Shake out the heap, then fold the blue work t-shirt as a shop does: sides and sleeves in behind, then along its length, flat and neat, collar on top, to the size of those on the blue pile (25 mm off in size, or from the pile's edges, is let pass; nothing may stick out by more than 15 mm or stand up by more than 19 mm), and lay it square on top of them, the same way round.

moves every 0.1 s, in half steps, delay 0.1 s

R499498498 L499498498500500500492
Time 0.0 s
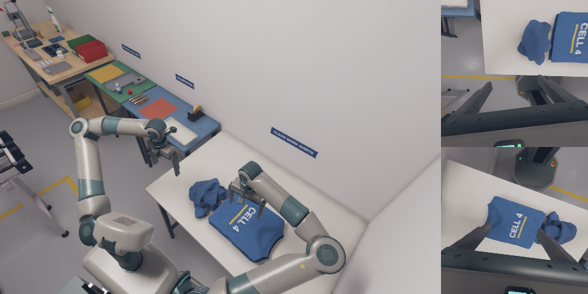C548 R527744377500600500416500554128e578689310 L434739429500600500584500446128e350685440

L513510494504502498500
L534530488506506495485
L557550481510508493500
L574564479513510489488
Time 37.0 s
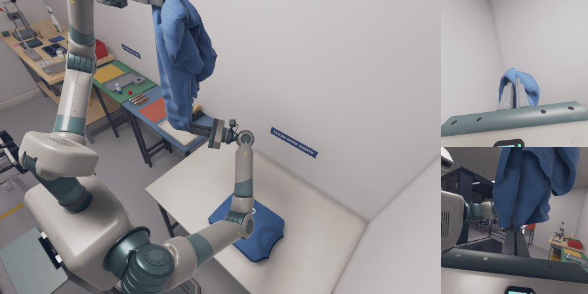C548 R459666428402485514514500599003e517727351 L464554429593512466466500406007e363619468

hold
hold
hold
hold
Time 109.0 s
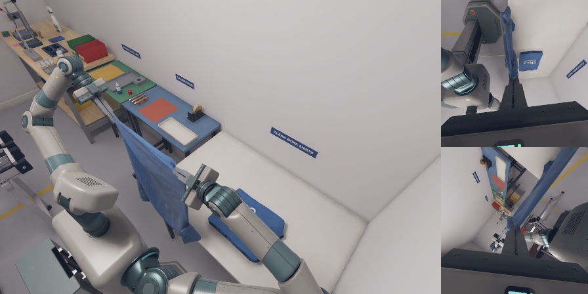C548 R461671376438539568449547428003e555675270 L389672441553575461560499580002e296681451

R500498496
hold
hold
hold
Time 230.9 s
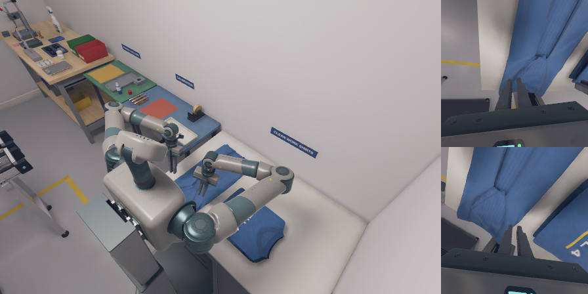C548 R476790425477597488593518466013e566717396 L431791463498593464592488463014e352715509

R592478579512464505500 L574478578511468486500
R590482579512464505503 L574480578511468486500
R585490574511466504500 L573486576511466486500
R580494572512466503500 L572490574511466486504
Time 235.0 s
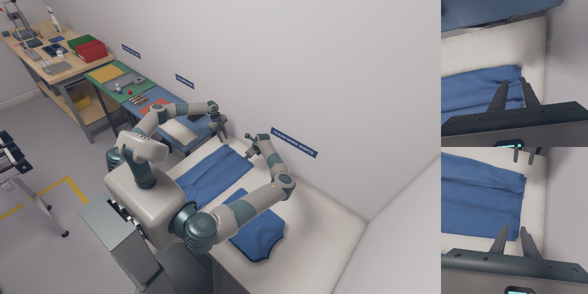C548 R546800499481592533571490570034e567725393 L508801537529594483571490570035e410723514

R518544514490500512500 L539540503489500510500
R520552513488500512500 L537550502488500512500
R512556505487500511500 L527554500490500512500
R505554502491500509500 L515556495492500511500
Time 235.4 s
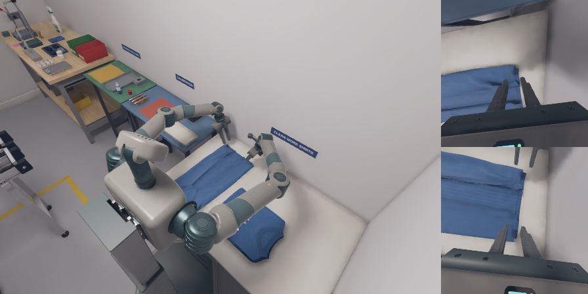C548 R548807502475593528571498570034e561729398 L513807538524594478572498570035e424726510

R501552497 L505554496
R500548496 L499550494
R498532496 L497534495
hold
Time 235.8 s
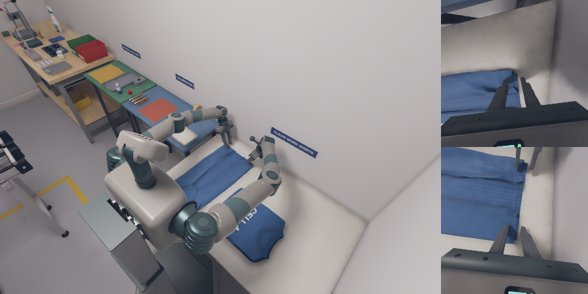C548 R549817502471593524571504570034e554734404 L515817538520594474572504570035e437731504

hold
R498498496500500500500
hold
hold
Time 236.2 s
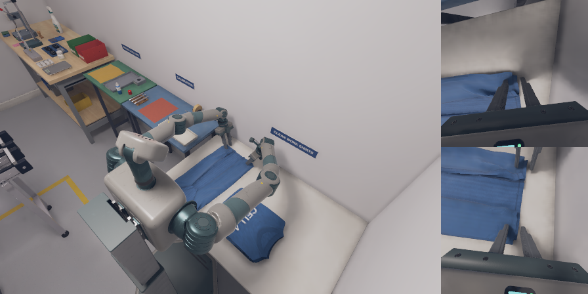C548 R549818502472593524571504570034e553735404 L515819538520594474572504570035e438732503

hold
L498498496
R498498496500500500495 L498498496500500500496
L496500495
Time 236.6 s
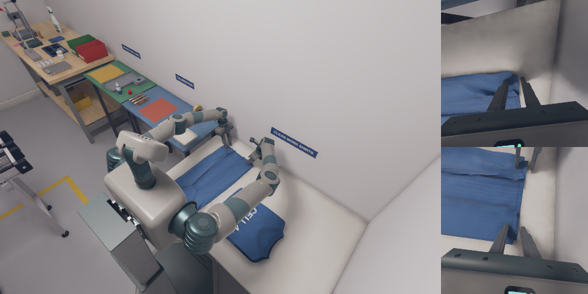C548 R549818502471593524571504570033e553735404 L515819538520594474571504570033e438732503

R497500495500500500494 L495500494500500500495
R495500494 L494500492
R495500494500500500497 L493500490500500500492
R495500494 L491500491
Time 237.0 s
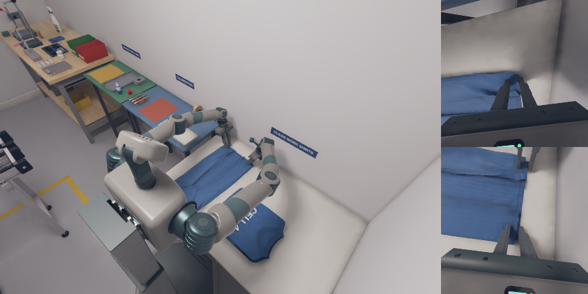C548 R549818502471593524571504570021e553735404 L515819538520594474572504570019e437732503

R495500494500500500495 L491500491500500500497
R494500492 L491500491
R496500491500500500496 L494500492502500499496
R496500491 L494500492
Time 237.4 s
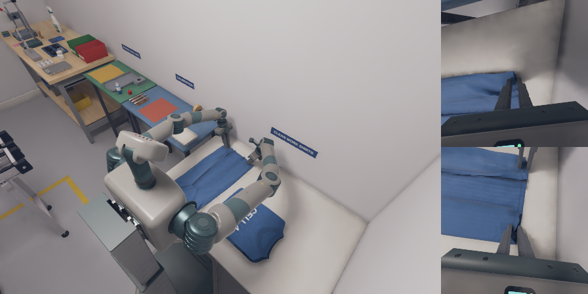C548 R548818501471593524571504570013e554735403 L514819537520594474572505570012e435732504

R496500493 L494500492
R496500493 L494500492
hold
hold
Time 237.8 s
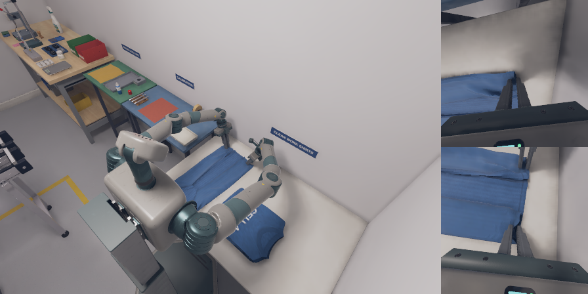C548 R548818501471593524571504570013e555735402 L513819536520595474572504570012e432732505

R498500496500500500494 L497500495498500501494
R498500496500500500494 L497500495498500501494
hold
hold
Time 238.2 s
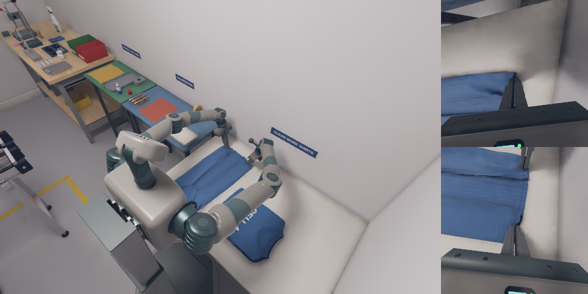C548 R548818501471593524571504570005e555735402 L513819536520594474572504570003e432732505

hold
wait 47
R492488493503500496500 L494488492505500496500
R488474488507500492500 L489474487507500492500
R482456482512500488500 L481456480512498488500
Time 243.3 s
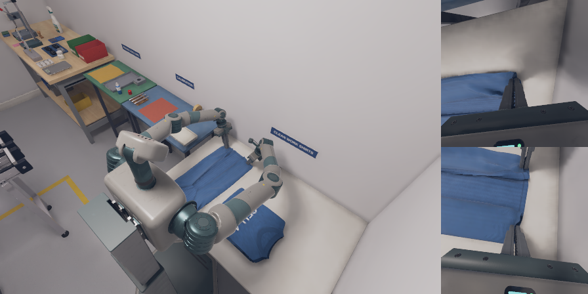C548 R547818500472593524571503570004e556735402 L513818536521595475572503570003e431732506

R477444476514500487500 L477444476514498487500
R475438472514500487500 L473438473513500485500
R473438473514500487500e542460457 L475436472513500485500
R473440473512500488500 L473438473511500486500
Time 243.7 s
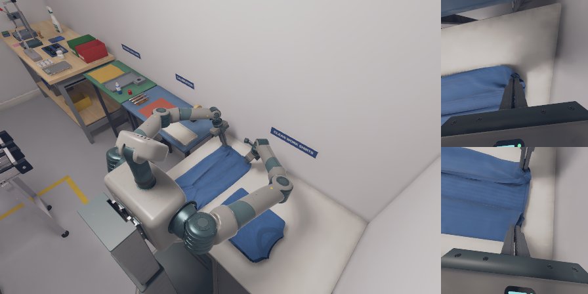C548 R544809497480593532571491570004e565730393 L509809532528594483571492570003e414728512

R473440473513500489500 L475438472512500488500
R473440471511500490500 L473438471510500488500
R473438471511500490500 L474438470510502488500e441468511
R474438470511500490500 L473438471510502488500
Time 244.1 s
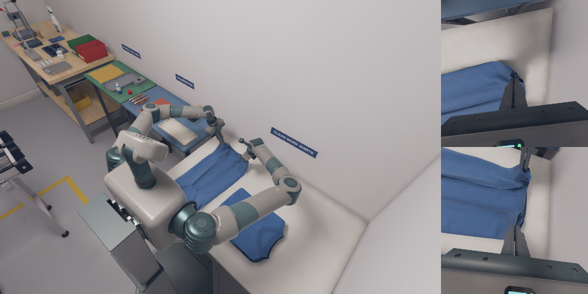C548 R539799492487591538570481569004e571723386 L505799528535593490570481569003e400723516

R475440472511500490500 L473440473510500488500
R478448473509500491500 L476446474508500489500
R481456478507500492500 L481456478507500492500
R488472486 L488470486
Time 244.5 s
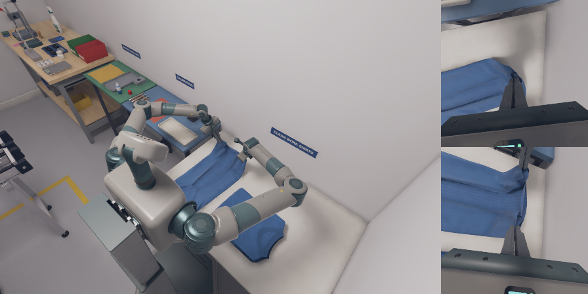C548 R535789488492589544569473567004e575718382 L500789524542591495568472568003e389718517

R494486492503500496500
hold
hold
hold
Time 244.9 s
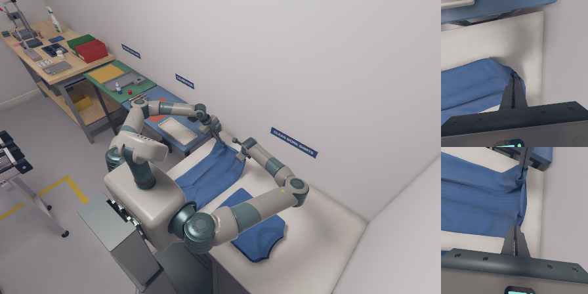C548 R534787487494589546568470567004e576716380 L500787522542590496568471567003e386716517

L498498496
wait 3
R491482491 L491482491
R483464484 L483464484
R472444476 L474444475
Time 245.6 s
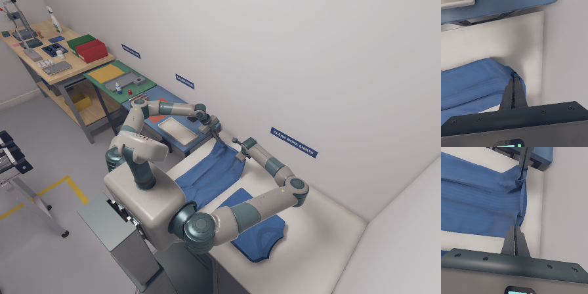C548 R534786487494589546568470567004e576716380 L499786522542591496568471567003e386716517

R467436469e505462497 L469436468
R465434466e506458495 L465432466
R465434464 L465432464
R464434462 L463434465
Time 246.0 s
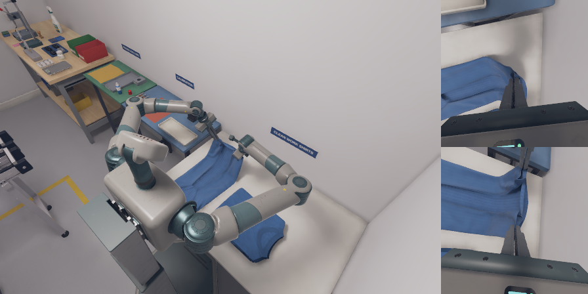C548 R529776482494589546568470567004e577710379 L494777518543590497568470567003e380711517

R462434463 L462434463
R459436462 L459436462
R459438462 L461436461
R462444463 L462444463
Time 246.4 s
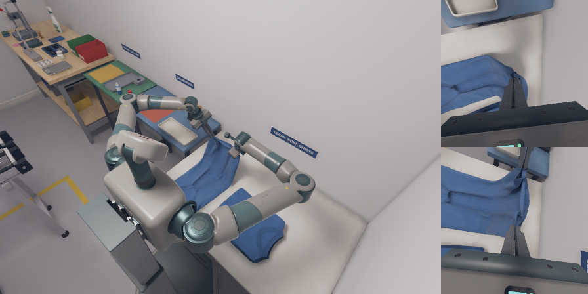C548 R522765476494589546568470567004e578703378 L488765512543590497568470567003e374706516

R469452468 L469452468
R478470477 L479470479
R490484489
hold
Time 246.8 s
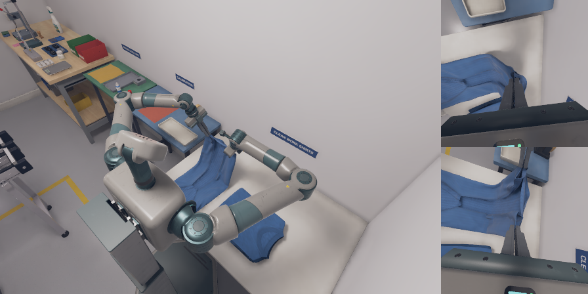C548 R517757471494589546568470567004e578698378 L482757507543590497568470567003e369703515

L500498496
hold
hold
hold
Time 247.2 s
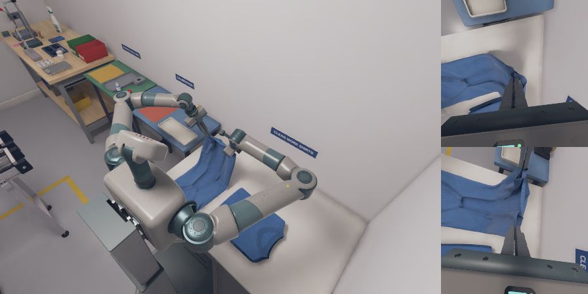C548 R516757471494589546568470567004e578698378 L482757506542590496568471567003e369703515

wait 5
B499500500
B492501500
B480502500
B467502500
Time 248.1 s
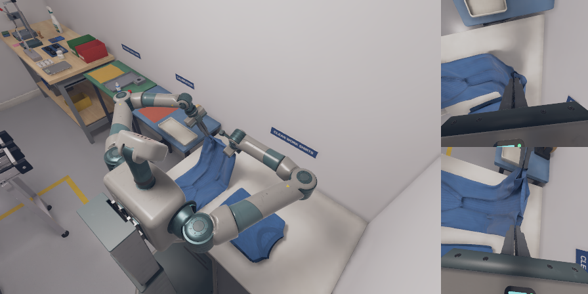C548 R516757471494589545568471567004e577698377 L481757506542591496568471567003e368703515

B456503500
B447504500
B441505500
B437505500
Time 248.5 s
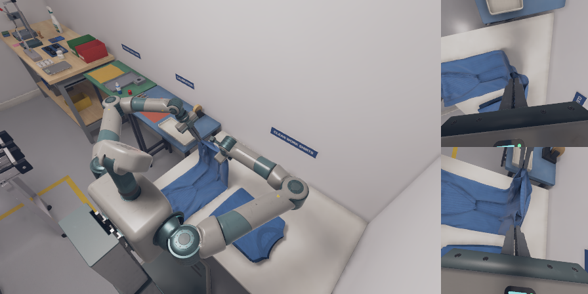C548 R503756457494589546568470567004e565698365 L468757493542590496568471567003e354702502

L503500501 B436505500
B438504500
B443504500
B449504500
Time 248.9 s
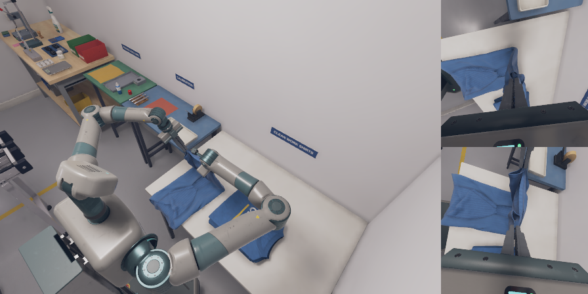C548 R483757438494589546568470567004e545698346 L448757474542590496568471567003e335703483

B458503500
B469502500
B481502500
hold
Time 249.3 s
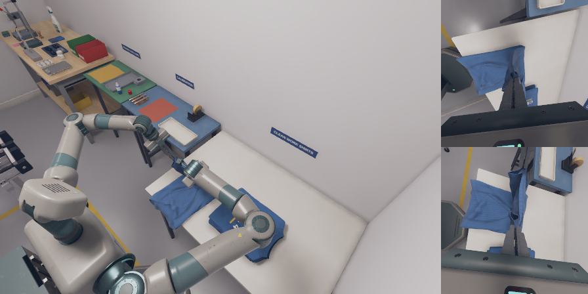C548 R469756425494589546568470567004e531698332 L434756460543590496568471567003e322703470

hold
hold
hold
hold
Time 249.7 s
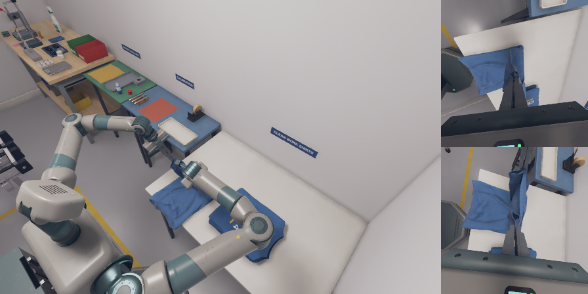C548 R469757425494589545568471567004e530698331 L434757460542591496568471567003e321703469

hold
hold
hold
hold
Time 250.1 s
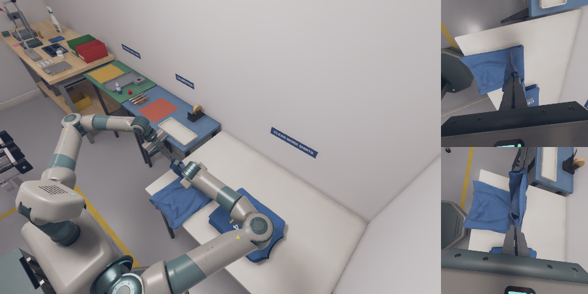C548 R468756424494589546568470567004e530698331 L433756459543590496568471567003e320703469

hold
hold
hold
hold
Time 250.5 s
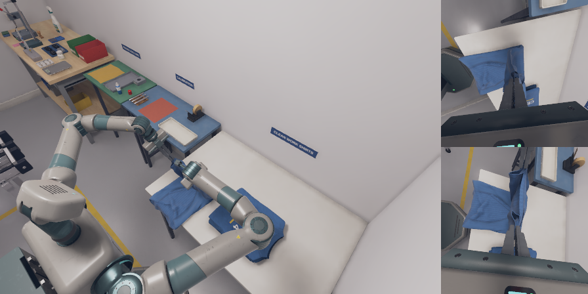C548 R468757424494589546568470567004e530698331 L434757460542590496568471567003e321703469

hold
hold
R500500496 L500500496
R494504492 L494504492
R487510486 L488510484
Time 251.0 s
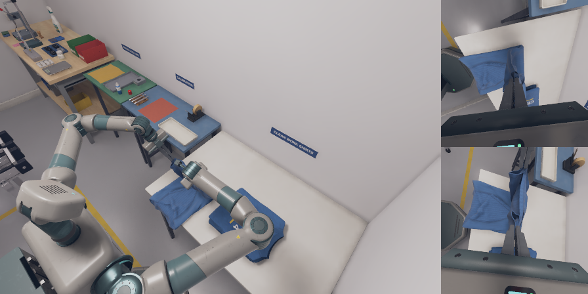C548 R468757424494589546568470567004e530698331 L434757460542590496568471567003e321703469

R477518480502500499500 L478518477501500497500
R469526473 L471524472
R464532468503498501500 L466532468
R461536466503498501500 L465536464501500497500
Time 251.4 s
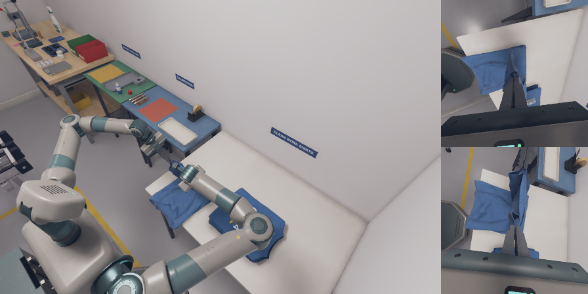C548 R465760422494589546568470567004e530700332 L431760457543590497568470567003e317704468

R461540466 L465540466
R462542467504500498500 L467542465
R462544467 L465544466501502497500
R464544468504500500500 L467544465
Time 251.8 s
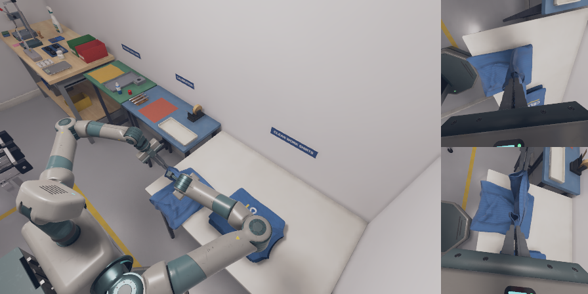C548 R458767416494588547568469567004e529706332 L425767451544590497567469567003e311707466

R465544470e495536504 L468544467501500497500
R467546469504498500500 L470544466501500497500
R468548471504498500500 L473546467500500496500
R469550473504498500500 L473548468500502496500
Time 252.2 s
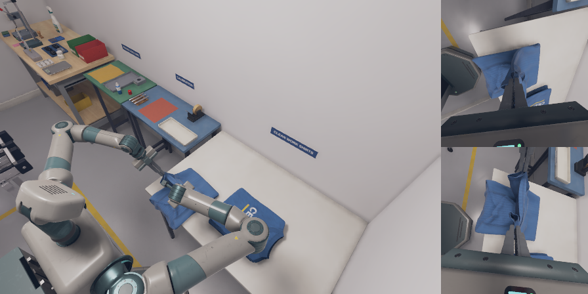C548 R452775411494587549568467566004e528713333 L419775446546589497567467566003e305711464

R467550474504498500500 L474552470500502496500
R468550476506498499500 L474552470e475514490
R470552475506498499500 L475552472502500495500
R472552476506498499500 L477552471
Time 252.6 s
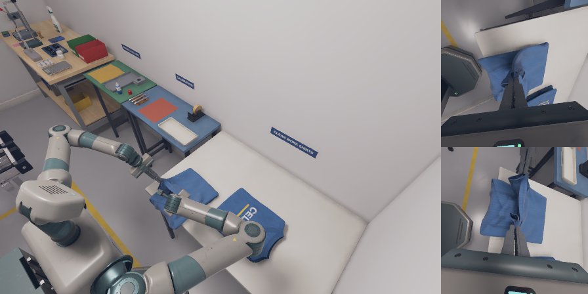C548 R447784407494585552567465566004e526722334 L415784441548588497567465566003e300715461

R472554476506498499500 L478554473502500495500
R473554477506498499500e486556494 L478554473502502495500
R474556479506498499500e485556492 L477554476502502495500
R475556481506500499500e484558490 L476554478502502495500
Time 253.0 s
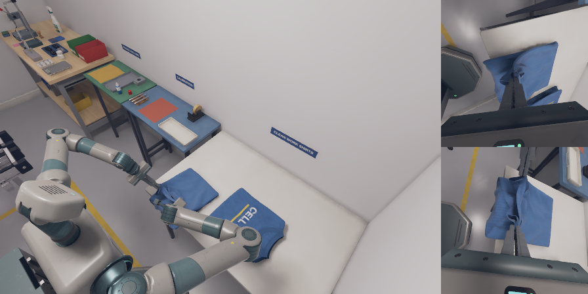C548 R442793403493583555566462565004e524733333 L411793437551586498566463565003e296718459

R477556480506500499500e483562484 L478556482504500494500
R481556480508498498500e485556478 L478556486504500494500
R490554480507498496500 L478554491
R498550479 L479550497503500496500
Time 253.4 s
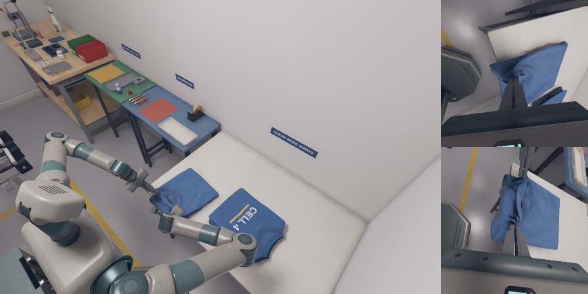C548 R438803401494581558565460564004e521743331 L407803434554584499565459564003e292722456

R502542481504500498500 L480542501503500496500
R506534484504500498500 L486532503
R504520489 L489518501
L496506500502500499500
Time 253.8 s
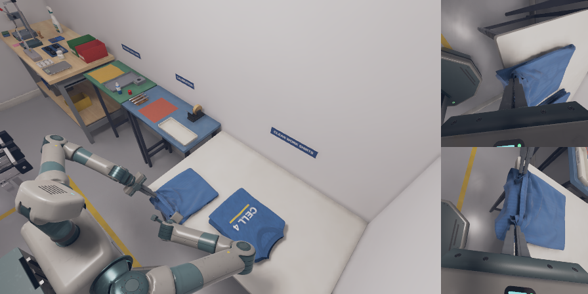C548 R438811398494580560564457563004e520749326 L404811434556583500564457564003e290724454

hold
hold
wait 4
L498498496
R499502494495500504500 L495502494497500504500
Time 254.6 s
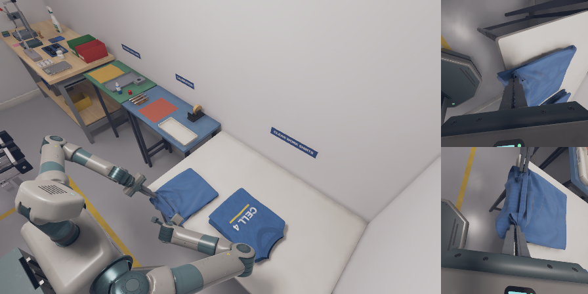C548 R438812397495580560564456563004e520751325 L403812434556583500564456563003e289725453

R497506490491500509500 L491506491495500507500
R497510488486500513500 L488508488493500508500
R495508489486500513500 L488508488493500508500
R496506491 L489506492
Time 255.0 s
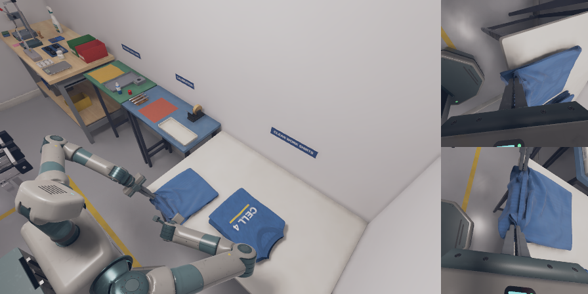C548 R438814396491583556566463565004e521749324 L402814433553585498565461565003e289725454

R496502493495500504500
hold
hold
hold
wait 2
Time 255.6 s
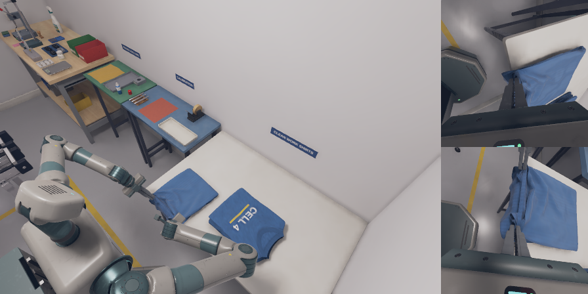C548 R437814395488584553567467566004e522748324 L400814432552585496566463565003e289724454

R501500497
Re504494503
hold
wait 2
R499498498500500500514 L501498497500500500515
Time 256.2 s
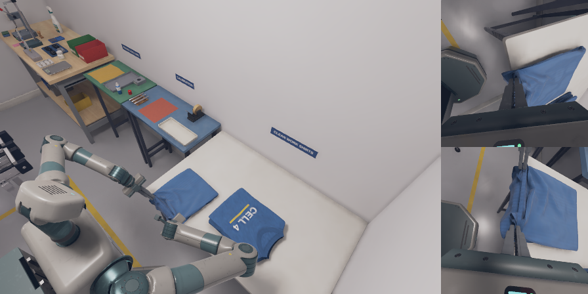C548 R438815395488584553567467566004e522748324 L401814432552585496566463565003e289724454

hold
hold
R502498499
R501498497 L498496496
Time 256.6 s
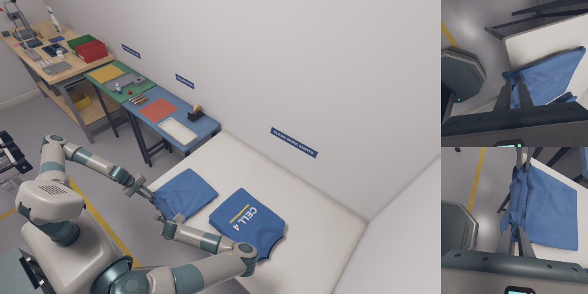C548 R437815395488584553567467566018e522748324 L401814432552585496566463565018e289724454

R497490488497500504500 L491490491497500504500
R492480479495500507500 L482480486496500506500
R493464477491500509503 L477466489493500508500
R499454480490500507503 L478452495493500508500
